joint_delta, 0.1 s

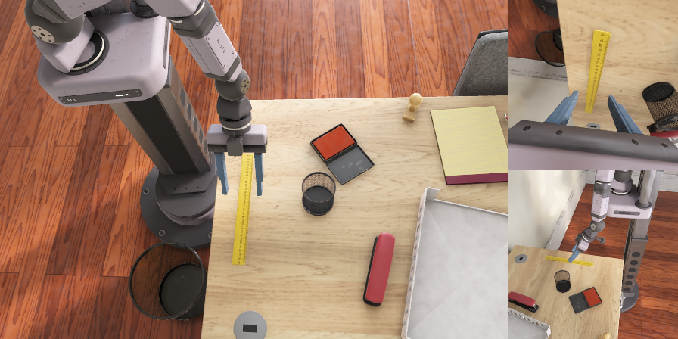R joints -71 49 117 -78 30 -28, 313 319 61, 50 -6 -87, 11 99 0, 72. Torso joints 829. Camera 704 441 986, -43 -9 -90, 3 99 -11

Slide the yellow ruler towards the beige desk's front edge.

R509511495482497511482
